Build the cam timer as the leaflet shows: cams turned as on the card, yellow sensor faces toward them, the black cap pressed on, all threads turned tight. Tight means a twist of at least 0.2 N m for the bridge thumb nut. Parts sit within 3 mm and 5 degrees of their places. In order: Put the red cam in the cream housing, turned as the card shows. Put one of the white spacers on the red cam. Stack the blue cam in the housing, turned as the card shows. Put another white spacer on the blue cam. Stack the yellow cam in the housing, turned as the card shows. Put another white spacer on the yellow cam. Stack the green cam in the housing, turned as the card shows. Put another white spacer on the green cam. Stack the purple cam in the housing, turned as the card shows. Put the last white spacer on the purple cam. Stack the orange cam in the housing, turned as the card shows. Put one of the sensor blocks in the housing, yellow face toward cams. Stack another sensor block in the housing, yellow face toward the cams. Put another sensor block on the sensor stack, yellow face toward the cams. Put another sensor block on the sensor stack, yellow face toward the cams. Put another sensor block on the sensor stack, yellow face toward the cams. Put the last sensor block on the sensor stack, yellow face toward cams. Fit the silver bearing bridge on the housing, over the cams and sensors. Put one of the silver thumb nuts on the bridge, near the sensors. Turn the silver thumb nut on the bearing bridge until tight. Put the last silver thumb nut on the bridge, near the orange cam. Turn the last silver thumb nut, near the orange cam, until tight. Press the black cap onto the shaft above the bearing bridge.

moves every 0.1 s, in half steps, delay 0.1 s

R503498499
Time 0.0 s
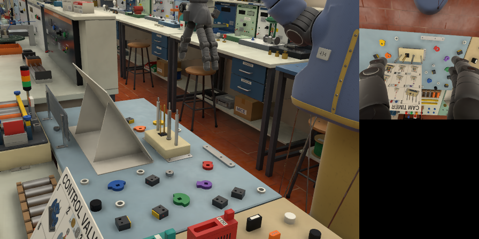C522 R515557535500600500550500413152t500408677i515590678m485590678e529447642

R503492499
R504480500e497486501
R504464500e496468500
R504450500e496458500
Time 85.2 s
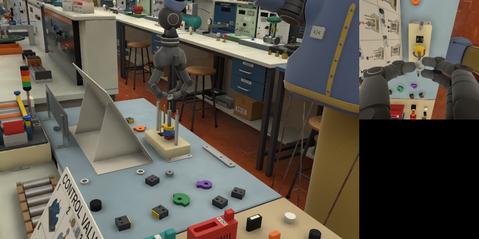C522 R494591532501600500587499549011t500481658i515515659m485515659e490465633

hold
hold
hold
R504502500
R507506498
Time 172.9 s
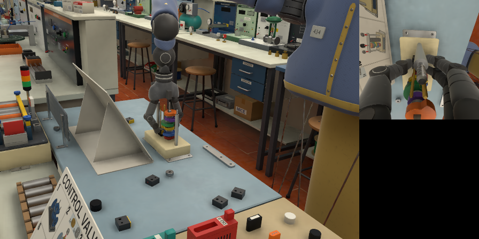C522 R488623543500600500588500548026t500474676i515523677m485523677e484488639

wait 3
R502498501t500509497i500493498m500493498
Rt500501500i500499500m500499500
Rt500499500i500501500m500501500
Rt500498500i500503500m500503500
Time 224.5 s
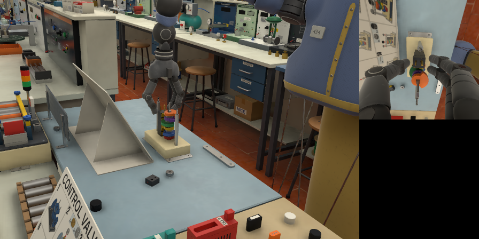C522 R488603543500600500587500549044t500466676i515533678m485532678e487477644

R500414489500510500500
R497420480503522499500e511462489
R493444463503536499500e503472465
R488470448502550501500e496484454
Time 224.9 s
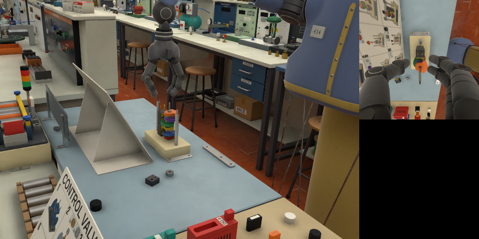C522 R487586541500600500591500542044t500466676i515533678m485532678e490469645

R487490439500562500500e499474440
R488498436500568500500e498480433
R491506434499570502500e490504436
R494514438499570502500e486520441
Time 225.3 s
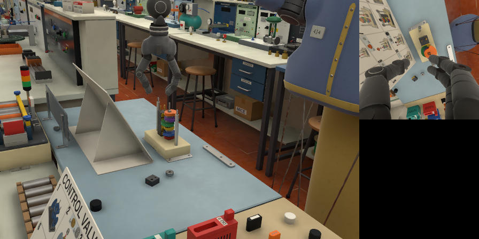C522 R484582529500600500600500499044t500466676i515533678m485532678e490463632

R497522439500570500500
R499528440499570502500
R501536441499570502500
R503540441499570502500e485544443
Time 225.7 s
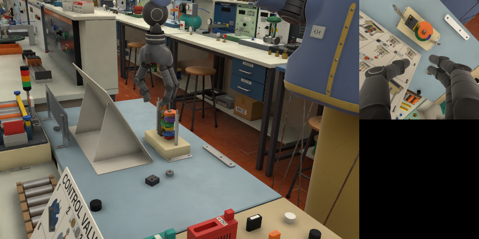C522 R483587515500600500585500448044t500466676i515533678m485532678e487468618

R506544440499570502500e487542444
R506546440499570502500e487548444
R505548442499570502500e488554446
R504550444499570502500e490556447
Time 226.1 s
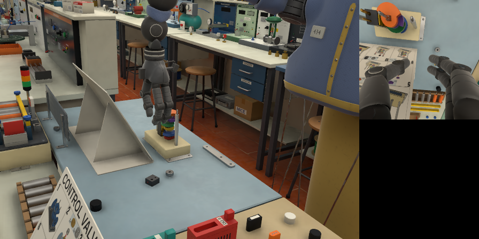C522 R483597502500600501547501412044t500466676i515533678m485532678e484477605

R505550442499570502500e495548447
R505548442499570502500e503528437
R505546442499570502500e504528438
R505544442499570502500e502544445
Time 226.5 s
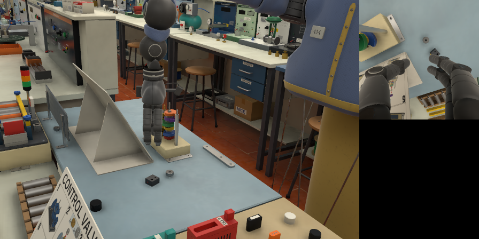C522 R483607491500600501502501400044t500466676i515533678m485532678e484486591

R504544446497564501500e501552453
R503542452497556501500
R503546463499544502500
R504548474499532502500
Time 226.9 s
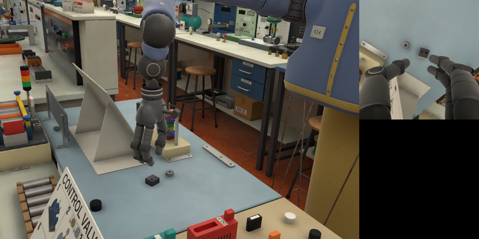C522 R483619478501600500449501414044t500466676i515533678m485532678e485495579

R504538484499520502500
R504526495
R503512499
hold
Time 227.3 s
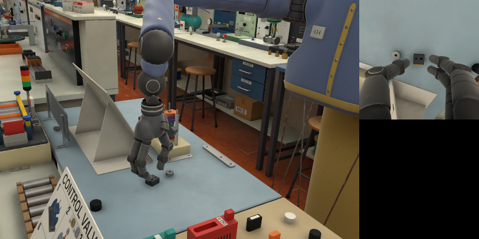C522 R483628474500600501435501424044t500466676i515533678m485532678e485503575

hold
R502502501
R500508500
R500514500
